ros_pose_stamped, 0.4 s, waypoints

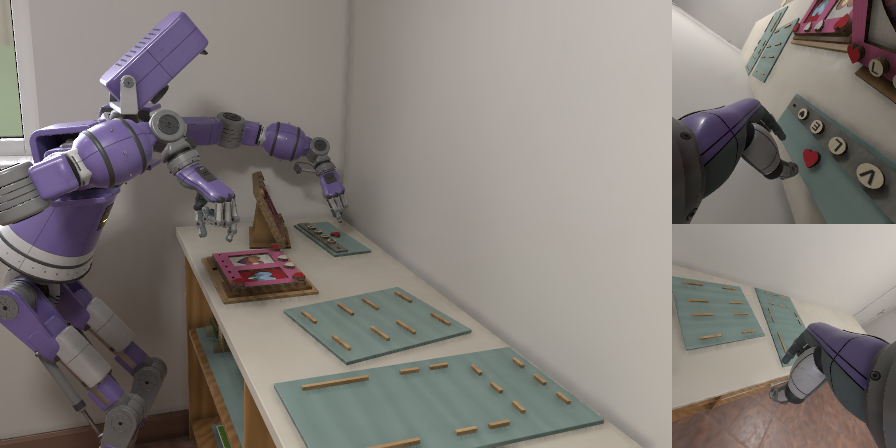R 401 -360 252, 0 0 -100, 94 -34 0, 27, tips 15 18 125, 15 76 126, 6 43 74, -10 40 66. L 622 412 78, 29 8 -95, -28 96 0, 26, tips 15 -19 125, 15 -75 126, 6 -44 74, -10 -40 66. Base. Camera 670 -1621 661, -2 96 -29, 100 4 4
right_pose: {position: {x: 0.4007, y: -0.3596, z: 0.2522}, orientation: {x: 0.818, y: 0.576, z: -0.001, w: 0.000}}
right_gripper: {position: 0.0273}
right_thumb: {thumb_x: 0.0148, thumb_y: 0.0175, thumb_z: 0.1248}
right_index: {index_x: 0.0154, index_y: 0.0763, index_z: 0.1257}
right_middle: {middle_x: 0.0064, middle_y: 0.0433, middle_z: 0.0744}
right_ring: {ring_x: -0.0098, ring_y: 0.0402, ring_z: 0.0658}
left_pose: {position: {x: 0.6222, y: 0.4118, z: 0.0778}, orientation: {x: -0.139, y: 0.978, z: 0.021, w: 0.153}}
left_gripper: {position: 0.0258}
left_thumb: {thumb_x: 0.0148, thumb_y: -0.0186, thumb_z: 0.1249}
left_index: {index_x: 0.0153, index_y: -0.0752, index_z: 0.1256}
left_middle: {middle_x: 0.0064, middle_y: -0.0436, middle_z: 0.0742}
left_ring: {ring_x: -0.0101, ring_y: -0.0404, ring_z: 0.0662}
base: {forward: 0.0000, left: 0.0000, turn_left: 0.000}

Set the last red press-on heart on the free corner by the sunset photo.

right_pose: {position: {x: 0.4006, y: -0.3597, z: 0.2521}, orientation: {x: 0.818, y: 0.576, z: -0.001, w: 0.000}}
right_gripper: {position: 0.0274}
right_thumb: {thumb_x: 0.0147, thumb_y: 0.0177, thumb_z: 0.1248}
right_index: {index_x: 0.0154, index_y: 0.0762, index_z: 0.1257}
right_middle: {middle_x: 0.0057, middle_y: 0.0433, middle_z: 0.0740}
left_pose: {position: {x: 0.6189, y: 0.4164, z: 0.0226}, orientation: {x: -0.141, y: 0.977, z: 0.022, w: 0.156}}
left_gripper: {position: 0.0254}
left_thumb: {thumb_x: 0.0147, thumb_y: -0.0187, thumb_z: 0.1249}
left_index: {index_x: 0.0153, index_y: -0.0743, index_z: 0.1256}
left_middle: {middle_x: 0.0064, middle_y: -0.0437, middle_z: 0.0736}
left_ring: {ring_x: -0.0101, ring_y: -0.0404, ring_z: 0.0663}
